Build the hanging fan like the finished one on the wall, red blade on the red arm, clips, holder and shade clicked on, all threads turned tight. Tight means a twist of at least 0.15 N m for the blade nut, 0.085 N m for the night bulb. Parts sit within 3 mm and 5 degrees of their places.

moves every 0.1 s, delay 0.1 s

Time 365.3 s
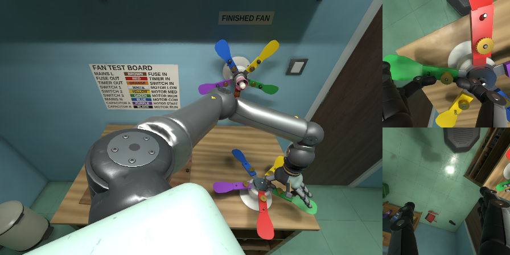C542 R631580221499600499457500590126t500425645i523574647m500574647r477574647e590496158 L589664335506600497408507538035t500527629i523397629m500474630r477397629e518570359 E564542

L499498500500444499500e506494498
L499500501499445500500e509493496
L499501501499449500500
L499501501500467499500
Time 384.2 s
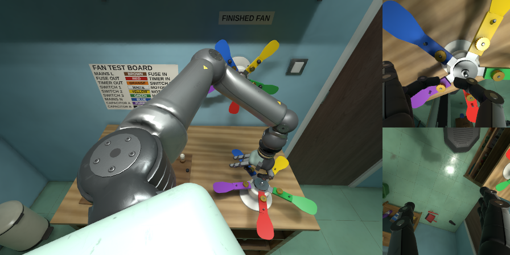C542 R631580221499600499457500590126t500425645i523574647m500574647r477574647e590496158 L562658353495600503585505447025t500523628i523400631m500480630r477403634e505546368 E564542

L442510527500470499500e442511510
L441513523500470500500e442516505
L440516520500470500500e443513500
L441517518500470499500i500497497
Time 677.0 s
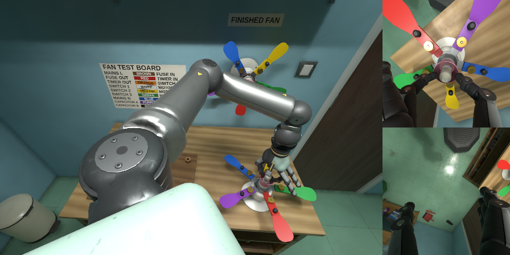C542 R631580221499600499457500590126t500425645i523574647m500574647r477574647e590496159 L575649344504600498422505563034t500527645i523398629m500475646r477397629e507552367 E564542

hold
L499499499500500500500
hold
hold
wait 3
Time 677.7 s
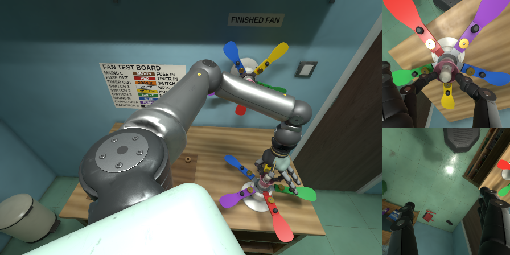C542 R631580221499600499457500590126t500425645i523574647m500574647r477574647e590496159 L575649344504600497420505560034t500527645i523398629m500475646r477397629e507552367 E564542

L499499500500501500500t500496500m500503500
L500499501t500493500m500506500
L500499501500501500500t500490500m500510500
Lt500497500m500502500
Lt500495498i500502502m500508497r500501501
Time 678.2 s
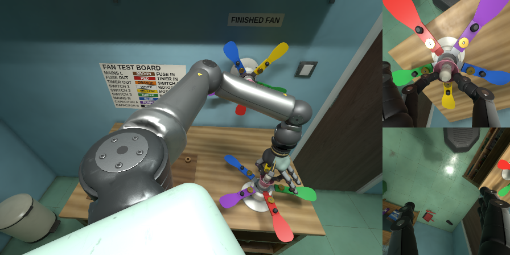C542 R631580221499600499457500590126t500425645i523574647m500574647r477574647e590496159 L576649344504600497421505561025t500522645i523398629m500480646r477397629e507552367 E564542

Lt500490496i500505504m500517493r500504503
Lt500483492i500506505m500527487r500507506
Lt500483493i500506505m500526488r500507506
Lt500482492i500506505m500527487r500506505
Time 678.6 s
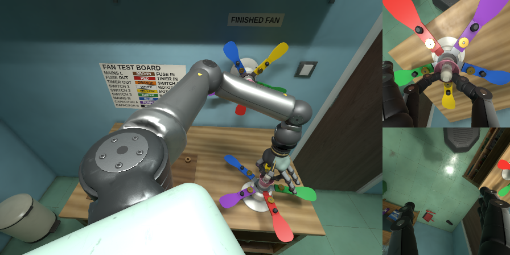C542 R631580221499600499457500590126t500425645i523574647m500574647r477574647e590496159 L576649344504600497421505561018t500519644i523401632m500483645r477401632e507552367 E564542

Li500506505m500526488r500506505
L499499499500504500500i500507505r500506504
L499499499500522500500i500507504r500505503
L499499499500542500500e506492499
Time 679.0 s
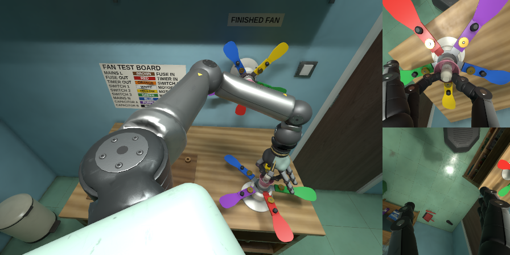C542 R631580221499600499457500590126t500425645i523574647m500574647r477574647e590496158 L576649344503600497422505563017t500518644i523408638m500484645r477408638e507552367 E564542

L499499499501552500500i500506503
L499499499501553500500i500507504r500497498
L499499499501554500500
L498499499501554500500i500507503e509490496
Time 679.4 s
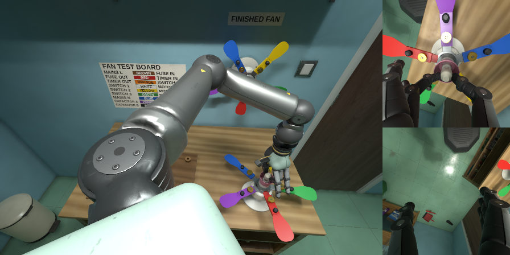C542 R631579221499600499457500590126t500425645i523574647m500574647r477574647e590495159 L576648344501600495481505598017t500518644i523415642m500484645r477415643e509548366 E564542

L498499499500553500500
L499499500501554500500
L499499500501553500500
L499499499501553500500e512489493
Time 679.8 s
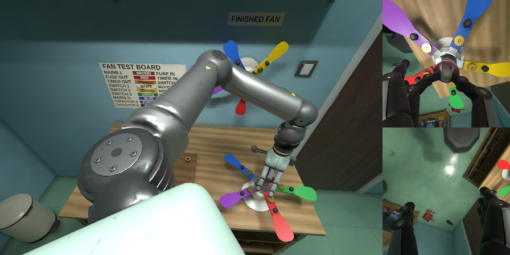C542 R631579221499600499457500590126t500425645i523574647m500574647r477574647e590495159 L575649344498600496558504581017t500518644i523422645m500484645r477415642e512545364 E564542

L499499499501553500500
L499499500501550500500
L499499500500532500500
hold
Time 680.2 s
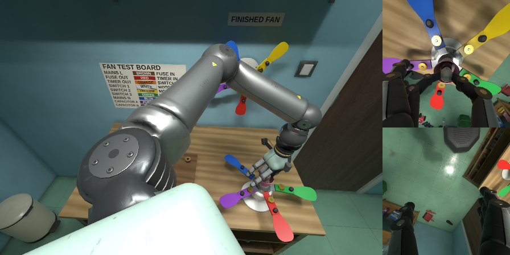C542 R631579221499600499457500590126t500425645i523574647m500574647r477574647e590496159 L575649344496600499599504516017t500518644i523422645m500484645r477414642e515540362 E564542

hold
L499499499501500500500
hold
hold
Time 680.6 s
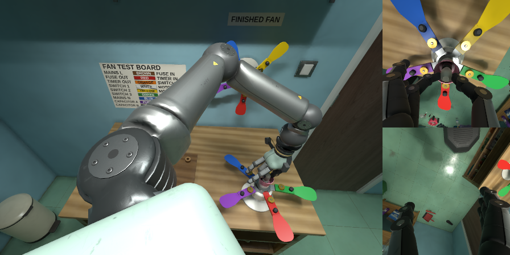C542 R631579221499600499457500590126t500425645i523574647m500574647r477574647e590496159 L575649344496600499600504507017t500518644i523422645m500484645r477414642e516540362 E564542

L499502499
L499505500
L499507500
L498507500500501500500
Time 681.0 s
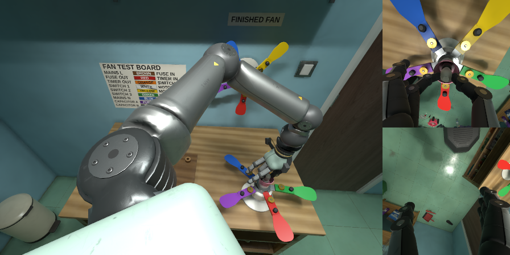C542 R631579221499600499457500590126t500425645i523574647m500574647r477574647e590496159 L576649344496600500600504507017t500518643i523422645m500483645r477414642e516540362 E564542

L498507500500507500500
L498507501500513501500
L498507501500515501500
L498507501500515500500
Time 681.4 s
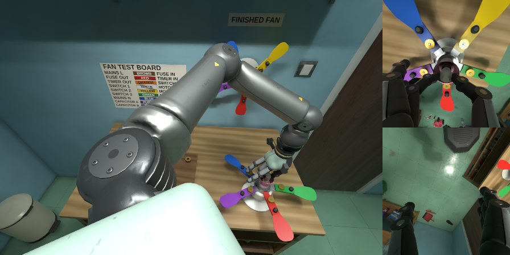C542 R631580221499600500457500590126t500425645i523574647m500574647r477574647e590496159 L576650344496600500600504497017t500517643i523422645m500483645r477414642e517540362 E564542

L497506501500516500500
L497507501500517500500
L498507501500517501500
L498507501500515501500
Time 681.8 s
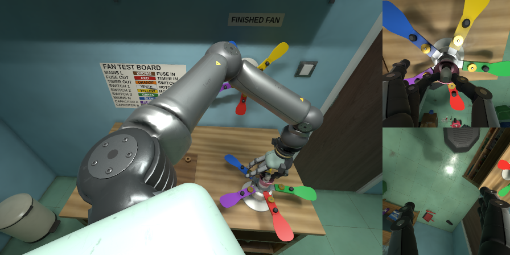C542 R631580221499600499457500590126t500425645i523574647m500574647r477574647e590496160 L576650344496600501597504474017t500517643i523422645m500483645r477414642e518539362 E564542

L497507501500512500500
L497507501500509500500
L498507501500506500500
L498507501500506500500
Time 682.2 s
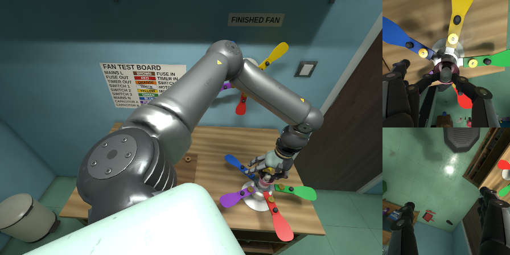C542 R631580221499600500457500590126t500425645i523574647m500574647r477574647e590496160 L576650344496600502591504458017t500517643i523422645m500483645r477414642e518538361 E564542

L498507501500506500500
L499500501500500500500
hold
hold
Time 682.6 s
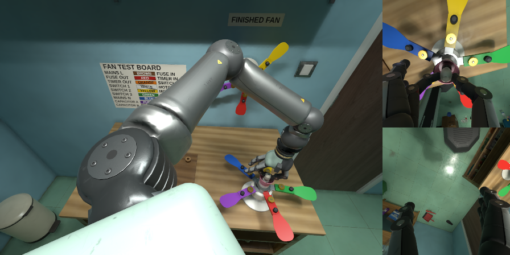C542 R631579221499600499457500590126t500425645i523574647m500574647r477574647e590496159 L576649344496600502589504454017t500518643i523422645m500484645r477414642e518538361 E564542

L499501500
hold
hold
hold
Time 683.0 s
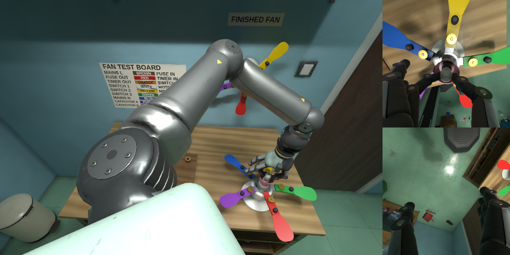C542 R631579221499600499457500590126t500425645i523574647m500574647r477574647e590496159 L576649344496600502589504455017t500518643i523422645m500484645r477414642e518538361 E564542

L499503500
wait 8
L499503501
L499503502
hold
L499503502
hold
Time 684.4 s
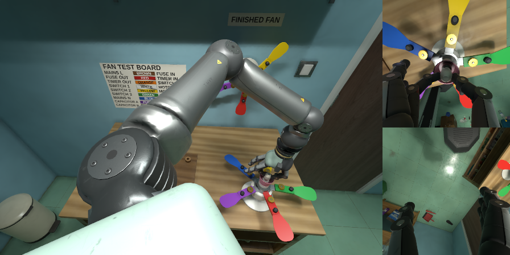C542 R631579221499600499457500590126t500425645i523574647m500574647r477574647e590496159 L576649344496600502589504454017t500518643i523422645m500484645r477414642e518538361 E564542

hold
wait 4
L499500500
hold
hold
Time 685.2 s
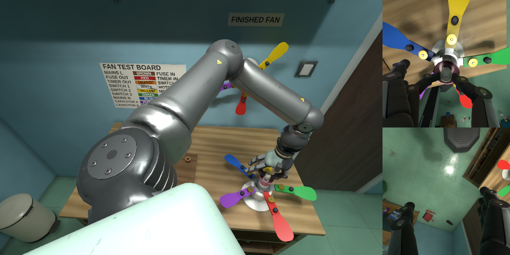C542 R631579221499600499457500590126t500425645i523574647m500574647r477574647e590496159 L576649344496600502589504454017t500518643i523422645m500484645r477413642e518538361 E564542

hold
L499499500
hold
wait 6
L499501500500499500500t500486494m500521491r500498499
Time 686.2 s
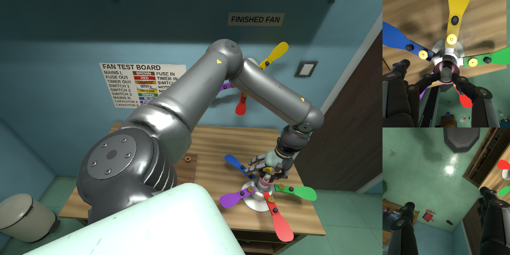C542 R631579221499600499457500590126t500425645i523574647m500574647r477574647e590496159 L576649344496600502589504454017t500518644i523422645m500484645r477413642e517538361 E564542

L499503501t500495498m500509497r500499500
L499503501500499500500t500501500m500500501
L499503501m500499500
Lt500501500
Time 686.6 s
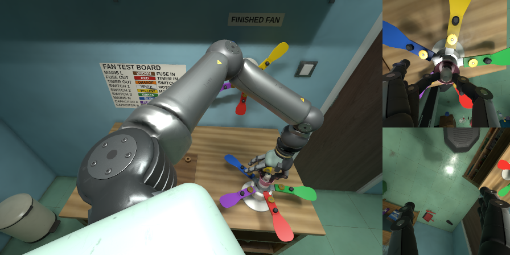C542 R631579221499600499457500590126t500425645i523574647m500574647r477574647e590496159 L576650345496600502590504456019t500519644i523422645m500482645r477413642e518538361 E564542

Lm500500499
Lt500503500i500498499m500498500
Lt500506500i500492496m500495500r500494496
Lt500508501i500484491m500493501r500490493
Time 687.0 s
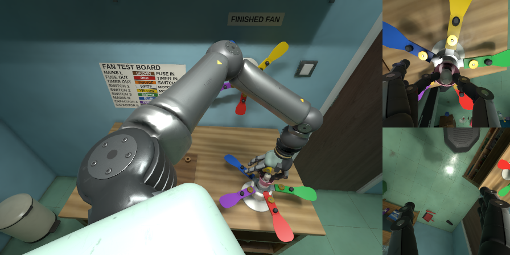C542 R631579221499600499457500590126t500425645i523574647m500574647r477574647e590496159 L576650345496600502590504456023t500521644i523422644m500480645r477414642e517538361 E564542

Lt500507501i500485491m500495501r500492495
Lt500507501i500488492m500497501r500490492
Li500491494m500497501r500492493
Lt500507501r500493494
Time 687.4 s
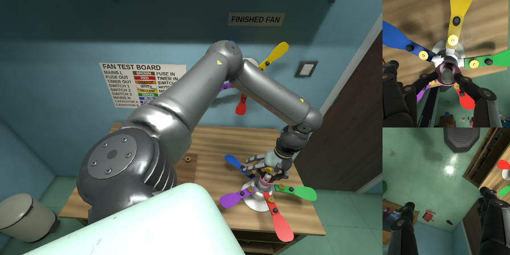C542 R631579221499600499457500590126t500425645i523574647m500574647r477574647e590496159 L576650345496600502590505456031t500525644i523406635m500477646r477404635e518538361 E564542

Lt500507502i500495496m500496502r500495495
Lt500507502i500496497m500495502
Lt500507502
Lt500508502i500497498m500494502
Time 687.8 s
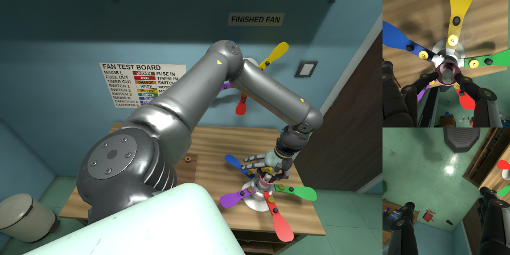C542 R631579221499600499457500590126t500425645i523574647m500574647r477574647e590496159 L576650345496600502590505456031t500526644i523399630m500477646r477399630e518538361 E564542

Lm500493502r500499500
Lm500492502
Lt500508502
Lt500509502m500491502
Lm500490502
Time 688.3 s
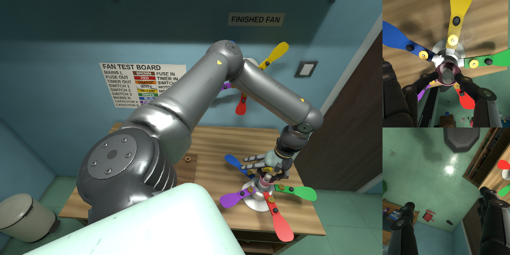C542 R631579221499600499457500590126t500425645i523574647m500574647r477574647e590496159 L576650345496600502590505456031t500526645i523398630m500477646r477397629e518538361 E564542

hold
Lt500510502m500489502
Lm500488502
hold
Lt500503501m500496501
L500499498500501499500t500497501m500503501
L501497496t500492500m500508500
L500497497500501500500t500489500m500510500
L499498498t500495499i500500499m500507498
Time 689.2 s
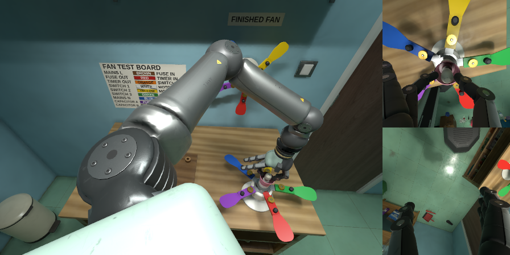C542 R631579221499600499457500590126t500425645i523574647m500574647r477574647e590496159 L576650344497600502589504455028t500524645i523398630m500478647r477397629e517538361 E564542

Lt500493497i500503502m500511495r500504503
Lt500491496i500506505m500516493r500507506
Li500507505
Lt500490496i500505504r500506505
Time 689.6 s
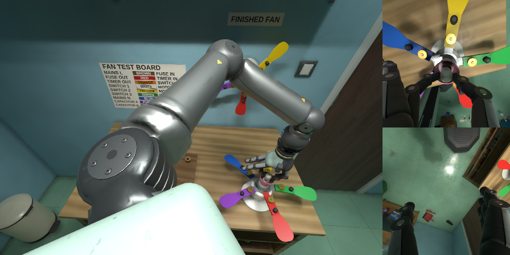C542 R631579221499600499457500590126t500425645i523574647m500574647r477574647e590496159 L576649344496600502589504454019t500519645i523404634m500483646r477401632e518538361 E564542

Li500504503r500506505
Lr500506505
Lr500505504
hold
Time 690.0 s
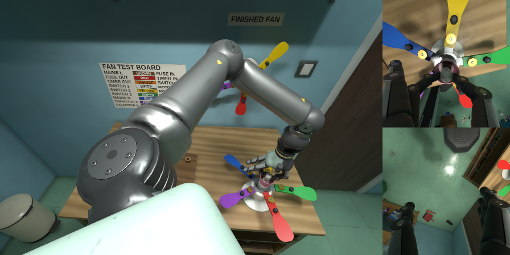C542 R631579221499600499457500590126t500425645i523574647m500574647r477574647e590496158 L576649344496600502589504454018t500519644i523410639m500483646r477407637e518538361 E564542

hold
hold
hold
Li500501501r500499499
hold
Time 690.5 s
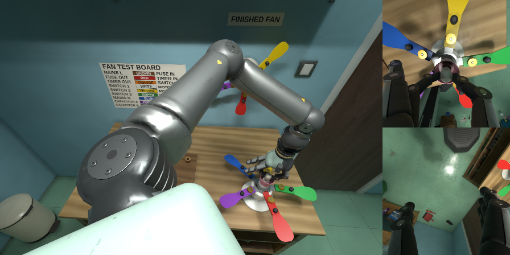C542 R631579221499600499457500590126t500425645i523574647m500574647r477574647e590496158 L576649344496600502589504454018t500519644i523410639m500483646r477412641e518538361 E564542

hold
hold
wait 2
L498498499
L497498499
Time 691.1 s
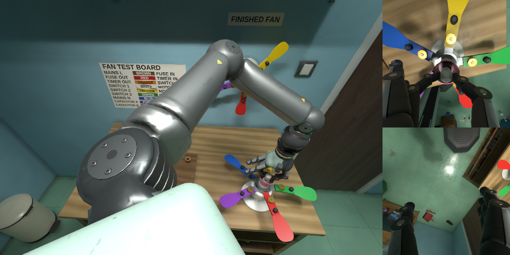C542 R631579221499600499457500590126t500425645i523574647m500574647r477574647e590496158 L576649344496600502589504454018t500519644i523411640m500483646r477415643e518538361 E564542

hold
hold
hold
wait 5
L498498499500499500500t500495499m500508498r500498499
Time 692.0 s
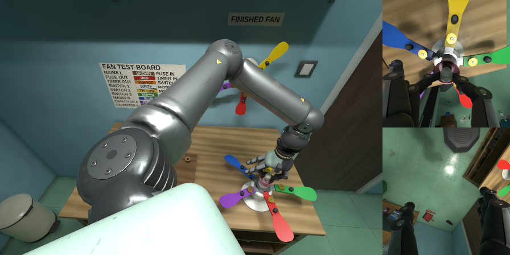C542 R631579221499600499457500590126t500425645i523574647m500574647r477574647e590496158 L575649343496600502589504454018t500519644i523411640m500483646r477415643e517538361 E564542

Lt500501500m500501500r500499500
L498499500500499500500m500499500
hold
L499499499t500501500m500499500r500501500
